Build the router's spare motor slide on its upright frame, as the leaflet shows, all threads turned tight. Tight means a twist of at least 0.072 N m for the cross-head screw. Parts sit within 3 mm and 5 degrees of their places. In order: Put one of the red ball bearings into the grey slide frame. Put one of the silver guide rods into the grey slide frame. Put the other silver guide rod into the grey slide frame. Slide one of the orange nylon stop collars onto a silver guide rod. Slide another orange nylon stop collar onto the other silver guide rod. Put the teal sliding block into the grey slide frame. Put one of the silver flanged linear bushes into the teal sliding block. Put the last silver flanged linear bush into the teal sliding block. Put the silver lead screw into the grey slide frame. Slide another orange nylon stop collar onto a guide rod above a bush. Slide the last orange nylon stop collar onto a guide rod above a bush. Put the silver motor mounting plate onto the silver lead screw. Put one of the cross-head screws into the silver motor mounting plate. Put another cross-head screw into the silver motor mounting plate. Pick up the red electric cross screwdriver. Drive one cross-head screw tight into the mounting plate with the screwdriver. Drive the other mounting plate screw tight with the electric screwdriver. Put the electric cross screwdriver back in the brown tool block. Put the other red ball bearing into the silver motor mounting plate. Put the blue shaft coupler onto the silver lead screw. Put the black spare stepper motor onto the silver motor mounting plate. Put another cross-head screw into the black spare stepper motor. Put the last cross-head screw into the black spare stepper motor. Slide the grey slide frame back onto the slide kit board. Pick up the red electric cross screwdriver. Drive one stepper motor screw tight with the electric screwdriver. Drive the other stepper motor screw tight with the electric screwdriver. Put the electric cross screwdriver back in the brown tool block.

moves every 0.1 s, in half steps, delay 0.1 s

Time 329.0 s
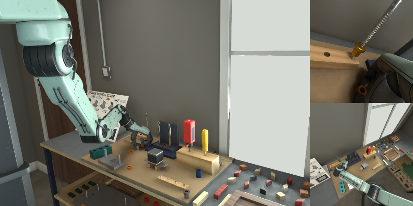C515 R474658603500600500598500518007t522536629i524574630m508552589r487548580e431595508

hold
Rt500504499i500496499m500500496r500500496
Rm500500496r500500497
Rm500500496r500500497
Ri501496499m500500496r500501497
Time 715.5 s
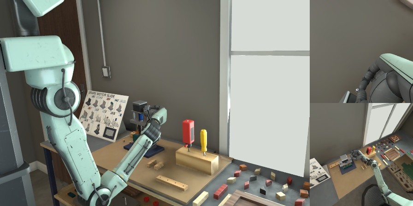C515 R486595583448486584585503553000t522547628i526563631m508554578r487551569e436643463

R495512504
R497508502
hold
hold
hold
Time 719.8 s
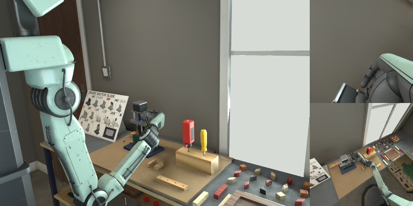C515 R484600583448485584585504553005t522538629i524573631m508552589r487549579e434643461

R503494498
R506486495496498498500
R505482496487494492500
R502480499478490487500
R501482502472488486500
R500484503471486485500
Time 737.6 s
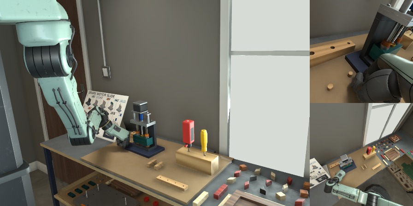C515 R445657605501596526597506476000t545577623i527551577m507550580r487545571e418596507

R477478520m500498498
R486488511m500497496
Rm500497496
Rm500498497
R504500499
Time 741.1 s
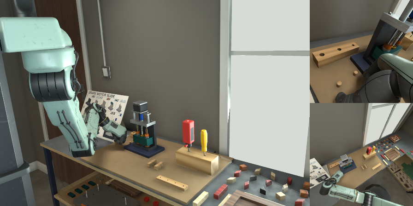C515 R441653608500596527597507477007t556523645i527551577m507548578r487545571e417611511

Rt501497500
hold
R501504504495502494500t501498500
R501512512488504481500t501498500
R501516514483504475500t501497500
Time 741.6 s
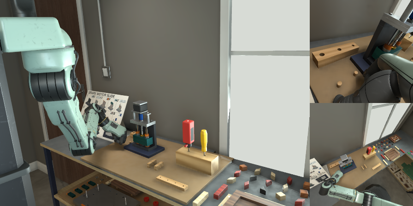C515 R442654609504597524597502476011t557519645i527551577m507548578r487545571e416610513

R501516514485504476500
R501520512484504479500t502499500
R503526508485504484500
Rt501498500
Rt501497500
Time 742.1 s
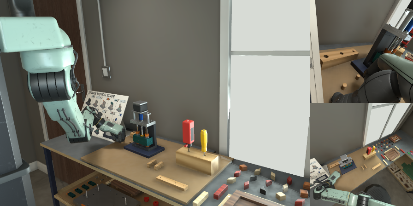C515 R442654612522596515595483473008t563522643i527551577m507548578r487545571e411599523

hold
Rt504496500
R504514499t510497497
R504500499t510497497
R503484500t509498497
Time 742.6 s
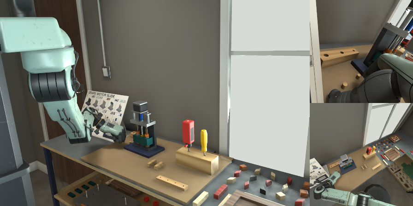C515 R443655612522597514595483474009t573521640i527551577m507548578r487545571e411600523

R502468499t509500496
R500474497499500498500t509501496
R500488497t509501495
Rt508502495
Rt508502495
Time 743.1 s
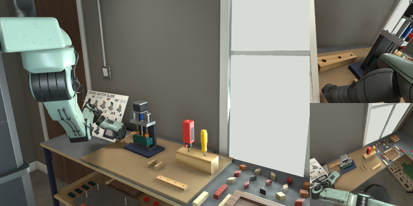C515 R443650612523597512595481473010t588521633i527551577m507548578r487545571e411599524

Rt506497497
Rt509486493
Rt510488492
Rt508491493
Rt506496494
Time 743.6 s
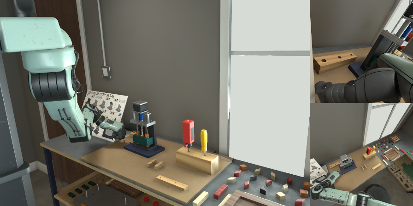C515 R443650612523597512594481473020t602510623i527551577m507548578r487545571e411599524

Rt506498494
Rt506499494
Rt506500495
Rt506500495
Rt506500494
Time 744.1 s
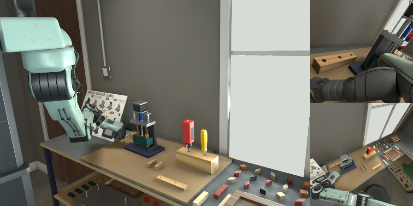C515 R443650612523597512594481473020t610510616i527551577m507548578r487545571e411599524

Rt506500494
Rt506500494
Rt506500494
Rt505501494
Rt505501494
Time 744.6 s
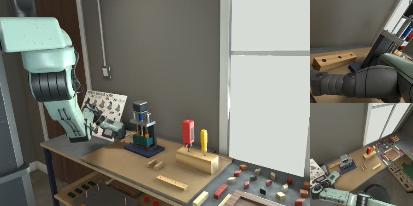C515 R443650612523597512594481473018t619512607i527551577m507548578r487545571e411599524

Rt506499493
Rt506503493
Rt506503492
Rt505504492
Rt505503492
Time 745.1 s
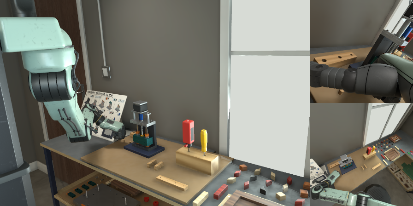C515 R443650612523597512594481473014t628516596i527551577m507548578r487545571e411599524

Rt505503492
Rt505503492
Rt504504492
Rt504504492
Rt504504491
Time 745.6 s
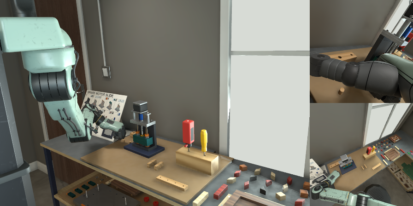C515 R443650612523597512594481473008t635522583i527551577m507548578r487545571e411599524

Rt505505488
Rt505506487
Rt504506488
hold
R501512502500504500500
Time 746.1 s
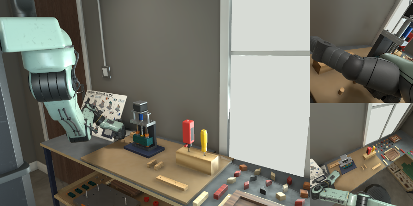C515 R443650612523597512594481473000t643531565i527551577m507548578r487545571e411599524

R502532503500508500500
R504540505500510500500
R504538505500510500500
R503530500500508500500
R502524499
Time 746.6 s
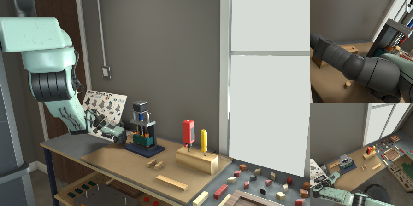C515 R444660612524597509592480466000t643532563i527551577m507548578r487545571e411590530

R503518498
R506512495
R510508493
R511502492
R514500489
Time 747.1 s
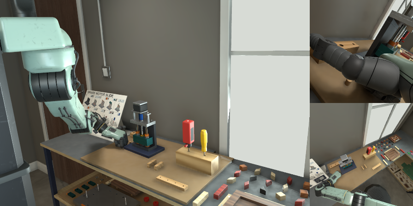C515 R446663611524597510592481466000t643532563i527551577m507548578r487545571e412592529

R516500488
R519500485r500501501
R522500483
R529500478
R532500476
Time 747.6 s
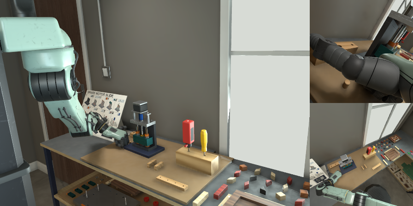C515 R447663610525596509591479465000t643532563i527551577m507547575r487543566e413595527

R536500475
R539500475
R535500481
hold
R521500494502496506500
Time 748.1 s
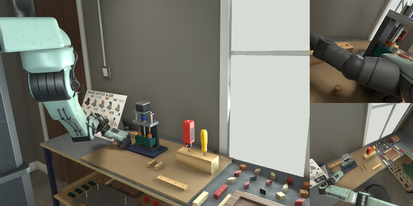C515 R451663606527596509591478464000t643532563i527551577m507546574r487544567e414599524

hold
R521500494
R519500495
R524500492
R533500487
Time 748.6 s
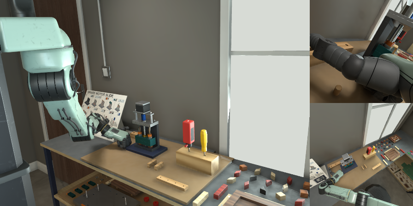C515 R451663606527596508590478463000t643532563i527551577m507546574r487544567e414599524

R542500483
R547500479
R550500480
R551500478
R551500481
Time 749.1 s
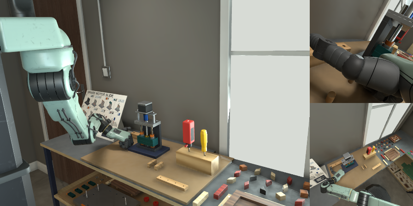C515 R455663604527596508590477463000t643532563i527551577m507546573r487544566e416602522

R549500482
R548502484
R551502484
R552502486
R553502487
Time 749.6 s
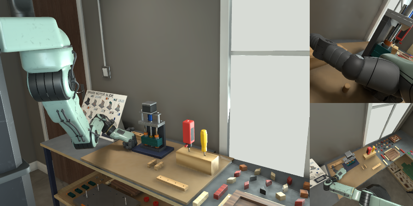C515 R460663601528596508590477463000t643532563i527551577m508545572r487544566e419605518

R553502490
R552502493m499503505
R554502494
R555502496
R555502496
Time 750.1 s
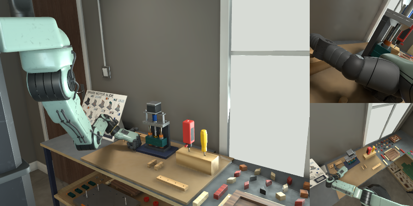C515 R467663600528596508590477462000t643532563i527551577m508546572r487544567e422606517

R553502497
R555502496
R555502496
R555502496
R553502497
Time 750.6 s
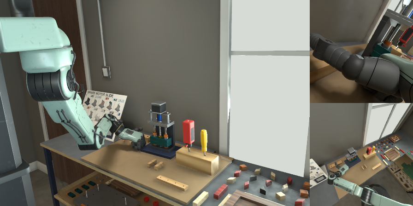C515 R473663600528596508590477462000t643532563i527551577m507546572r487544566e425606517

R548502496
hold
hold
R533502497
R539502498
R544502499
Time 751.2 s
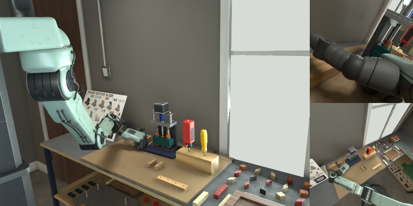C515 R476663600528596508590477462000t643532563i527551577m507546572r487544566e426606517

R546502498
R542502499
R530502497
R520500500
R507500500
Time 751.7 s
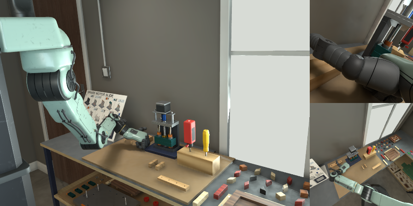C515 R478663600528596508590477462000t643532563i527551577m507546572r487544567e427606517

R494496502
R483486498
R475474494
R466456488501494504500
R463444481500492503500
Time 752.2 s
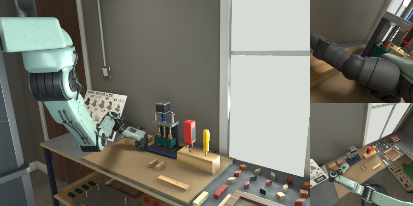C515 R475660599525596509591480464000t643532563i527551577m507548577r487545571e426608515

R465442471498488501500
R464446462496484501500
R460448457494480499500
R459448456496478498500
R458450454496476498500
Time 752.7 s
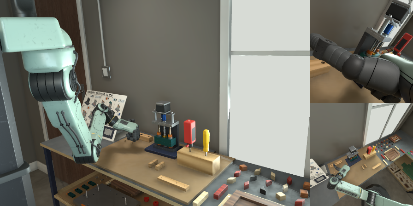C515 R464644591523597511595480477000t643532563i527551577m507548577r487545571e421617504

R463456458494478499500
R478474474497488500500
R494492492
R500500500497500500500
hold
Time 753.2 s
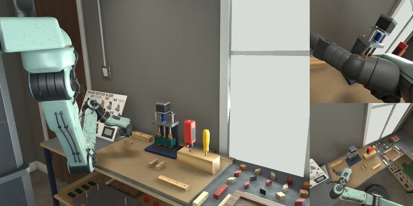C515 R456635582522597513598479492000t643532563i527551577m507548577r487545571e418622495

hold
Ri500499500
Rt495491515i499494514m500499505
Rt476475546i500500547m500501529r500500502
Rt446464566i502536569m500531561r500501505
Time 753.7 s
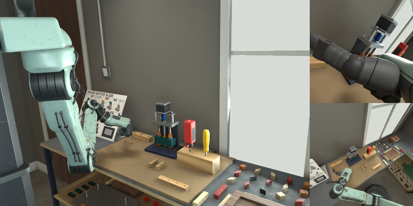C515 R456635582522597512597479492001t640525573i526545587m507547581r487545571e418622495

Rt413468562i504573554m501569562r500502507
Rt408483537i503565522m501564537r500503507
Rt438494514i502535499
Rt473498502i501515496m501517500
Rt489499500m501512500
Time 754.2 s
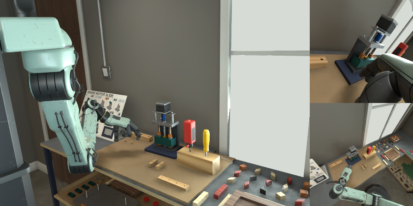C515 R456635582522597512597479492109t528487648i530615652m508615650r487548580e418622495

Rt493500500
Rt495501500
hold
R498500501
hold
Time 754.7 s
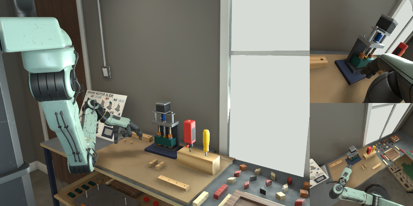C515 R456635582522597512597479492115t520487647i531623650m508625650r487549580e418622495

R500500500e500492497
Re501486494
Re501484492
R500502500e501484492
R500502500e501480492
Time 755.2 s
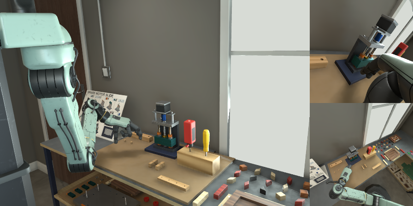C515 R456635582522597512597479492115t520487647i531623650m508625650r487549580e418619494

Re500478490
Re500474490
Re500472490
Re502468489
Re502466489
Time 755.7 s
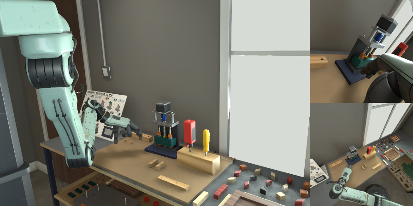C515 R456635582522597512597479492115t520487647i531623650m508625650r487549580e419611491

Re502464489
Re500464490
Re501464492
Re501464492
Re500464493
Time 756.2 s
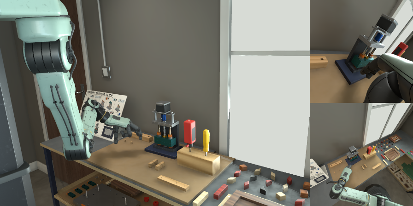C515 R456635582522597512597479492115t520487647i531623650m508625650r487549580e419600489

Re501464494
Re501464494
Re501462494
Re500460497
Re500460497
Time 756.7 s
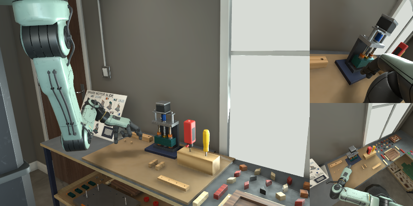C515 R456635582522597512597479492115t520487647i531623650m508625650r487549580e419590488

Re500460497
Re500460500
Re500460500
Re500460503
R500498500e500458503
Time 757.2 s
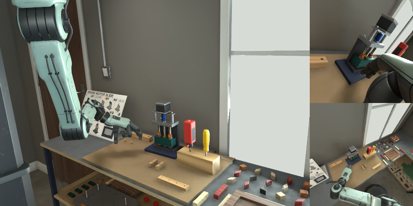C515 R456636582522597512597479492115t520487647i531623650m508625650r487549580e419581488

Re500460503
Re500468503
Re500476503
Re500482503
Re501484502
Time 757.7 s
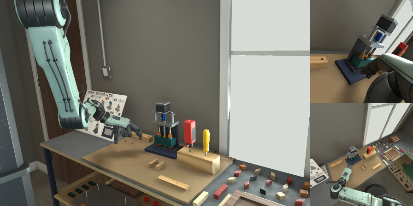C515 R456636582522597512597479492115t520487647i531623650m508625650r487549580e419571489

hold
R500498500
Re500494500
hold
hold
